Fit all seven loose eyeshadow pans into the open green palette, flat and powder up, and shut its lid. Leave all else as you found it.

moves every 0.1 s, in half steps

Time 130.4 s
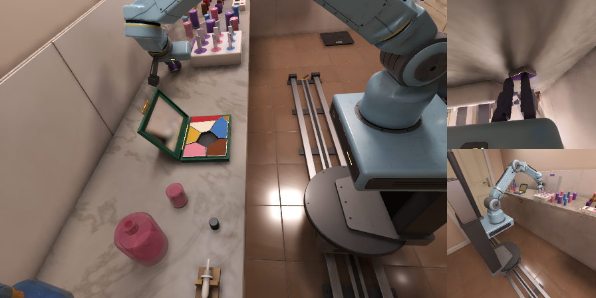C548 R449588423504583556400500508014e521517381

R500500500
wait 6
R500504500
hold
R500506500
hold
R500506496
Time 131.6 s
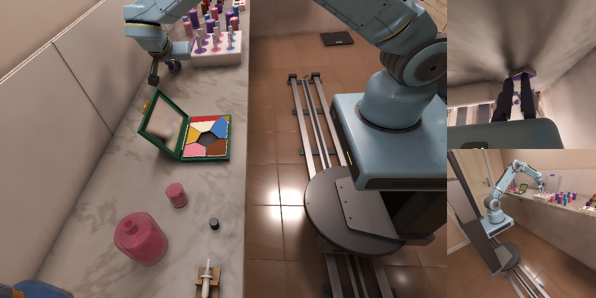C548 R449588423504583556400500508014e520517381

R503506492
R505506486
R508504481
R510506473
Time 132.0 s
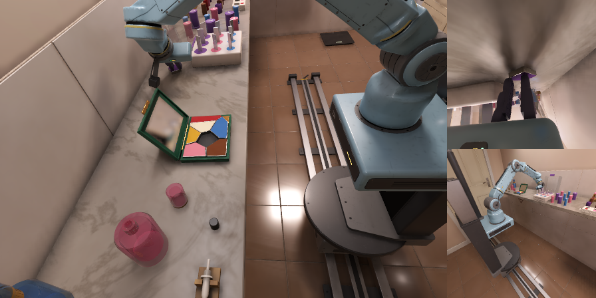C548 R450588421504583556400500508014e521516380

R511506469
R511504467
R511504467
R513506469
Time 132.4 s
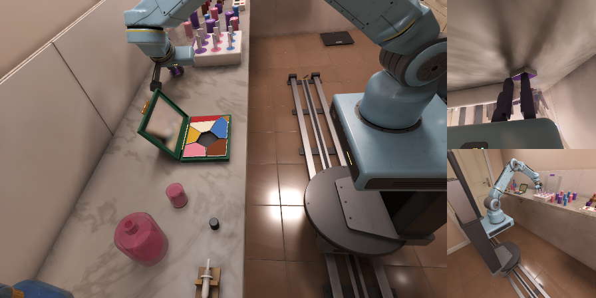C548 R452589414504583556400499508014e523514376

R513504469
R511504471
R508504475
R506504482
